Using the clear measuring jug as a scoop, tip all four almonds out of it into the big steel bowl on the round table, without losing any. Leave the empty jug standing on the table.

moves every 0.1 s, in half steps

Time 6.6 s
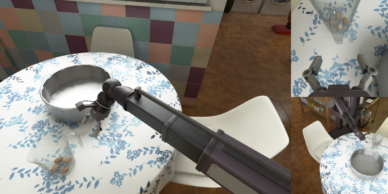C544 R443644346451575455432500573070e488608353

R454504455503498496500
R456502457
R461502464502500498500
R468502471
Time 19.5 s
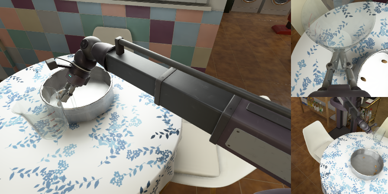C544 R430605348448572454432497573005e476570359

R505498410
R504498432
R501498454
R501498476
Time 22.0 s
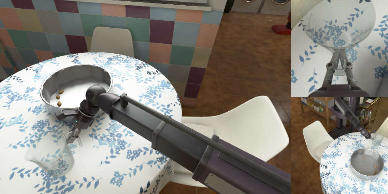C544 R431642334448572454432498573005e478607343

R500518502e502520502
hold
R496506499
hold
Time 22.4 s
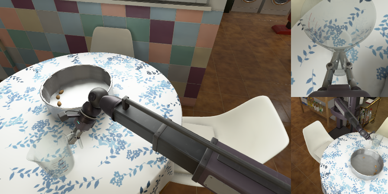C544 R431644335447570453432497573005e478610344

hold
R496506497502500498540
R496506499502500498540
R494506499501500496540
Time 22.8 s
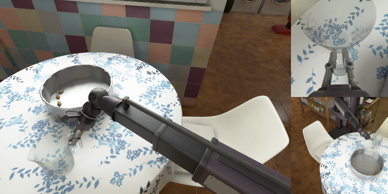C544 R431645335447571453432497573018e479610344

R494504497500500498540
R500498498500500500540
R502498500500500500531
hold
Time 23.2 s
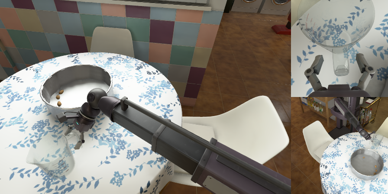C544 R431645334448571453432498573070e478610343

hold
R507498507500500502500
R518494517497500504500
R534488531493500507500
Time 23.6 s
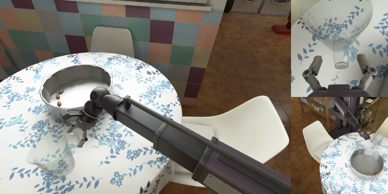C544 R434644337446569452432497573070e480610345

R548482545491500509500
R555480552490500511500
R557480555490500511500
R549482550491500509500
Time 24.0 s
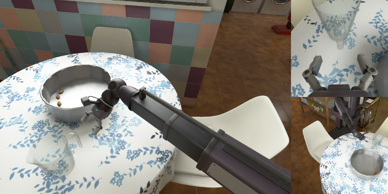C544 R446640348441561447432498573070e492610356

R537486538493500507500
R523490524495500505500
hold
R502500502
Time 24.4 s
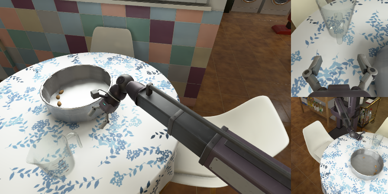C544 R450638352439558445432498573070e498610361

R500500500
hold
hold
hold
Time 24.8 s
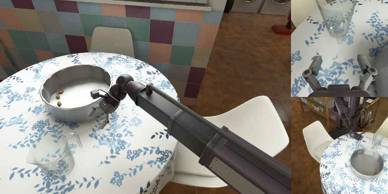C544 R450638352439558445432498573070e498610361

hold
hold
hold
hold
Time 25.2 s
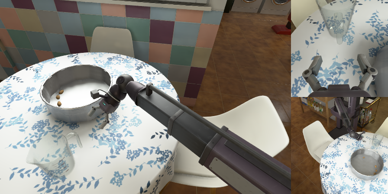C544 R450638352439558445432498573070e498610361

done
